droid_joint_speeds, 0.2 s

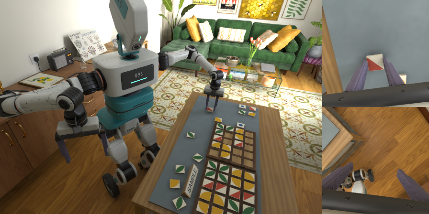R joints 127 81 -107 116 -76 105 -119, 350 -390 241, 0 0 -100, -42 -91 0, 128. L joints 100 102 -113 113 -97 79 133, 298 502 43, 0 0 -100, 87 50 0, 44. Torso joints 275. Base. Camera 905 -510 818, -62 55 -57, 65 76 2

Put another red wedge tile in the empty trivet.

[0.00, -0.01, 0.00, -0.01, 0.00, 0.00, 0.00, 0.00, 0.06, -0.18, 0.22, 0.01, 0.13, 0.24, -0.22, 0.68, 0.000, 0.000, 0.000, 0.00]
